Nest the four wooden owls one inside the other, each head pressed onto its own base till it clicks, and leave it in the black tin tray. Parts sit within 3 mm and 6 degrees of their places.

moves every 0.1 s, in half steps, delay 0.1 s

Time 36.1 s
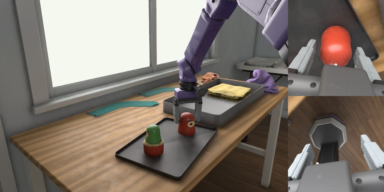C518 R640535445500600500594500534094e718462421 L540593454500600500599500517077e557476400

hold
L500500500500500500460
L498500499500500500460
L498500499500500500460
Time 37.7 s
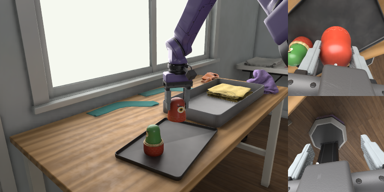C518 R640535445500600500594500534094e718462421 L526572440500600501599500517057e552459387

L424454421
L424462421
L431478428
L440494438
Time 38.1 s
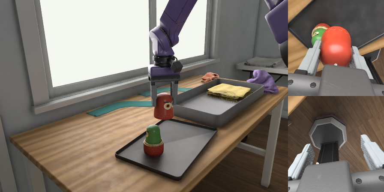C518 R640535445500600500594500534094e718462421 L513564426500600501599500517057e546451375

L457512454
L472518473
L488516487
hold
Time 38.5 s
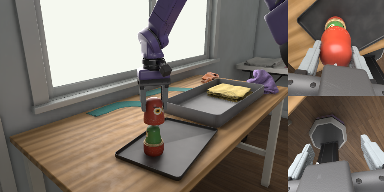C518 R640535445500600500594500534094e718462421 L506566418500600500599500517057e541451371

hold
hold
L499512502
L499526504
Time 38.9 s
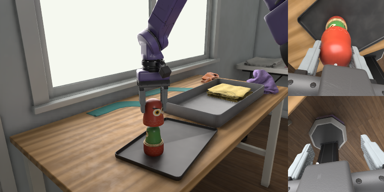C518 R640535445500600500594500534094e718462421 L505566418500600500599500517057e540451371

L499544504
L499554502
L500558500
L500556500
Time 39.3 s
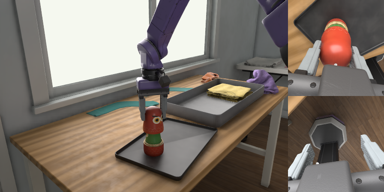C518 R640535445500600500594500534094e718462421 L505574418500600500599500517057e538454374

L500546500
L502534501
L503526499
L501522498
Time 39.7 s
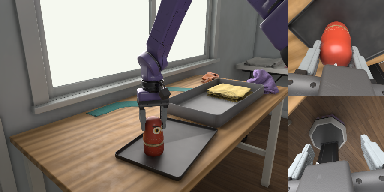C518 R640535445500600500594500534094e718462421 L505583418500600500599500517057e535460379

L501522498
L500522500
L500528500
L498534499
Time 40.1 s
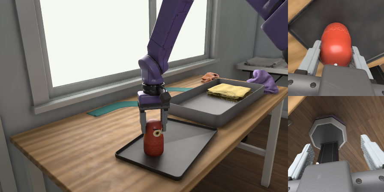C518 R640535445500600500594500534094e718462421 L505584418499600501599501516057e534461380

L498534499
hold
L499524497
L499514497
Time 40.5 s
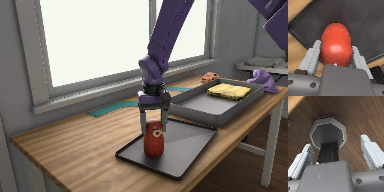C518 R641535445499600500594500534094e718462421 L505585418499600501599501517057e534462380

L499502497
L499488497
L500478500e512486496
L500472500e515484495
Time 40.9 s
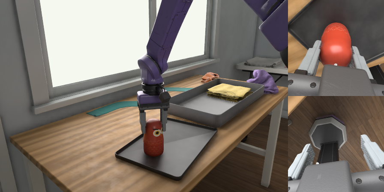C518 R639535445500600500594500534094e718462421 L505584418500600500599500517057e534461379

L503478499
hold
L500496500
hold
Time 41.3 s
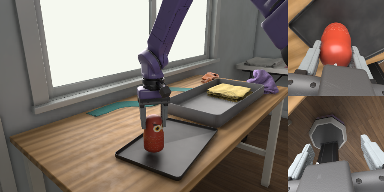C518 R640535445500600500594500534094e718462421 L505580418500600500599500517057e536458378

hold
hold
L500506500
L500514500
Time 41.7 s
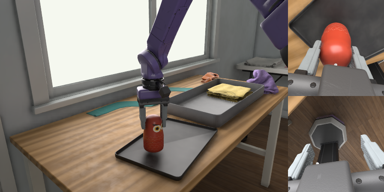C518 R640535445500600500594500534094e718462421 L505580418500600500599500517057e536458378

L500520500
L500518500
L500512500
hold
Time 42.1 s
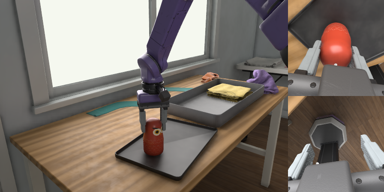C518 R639535445500600500594500534094e718462421 L505584418500600500599500517057e535460379

hold
hold
L500500500500500500518
hold
hold
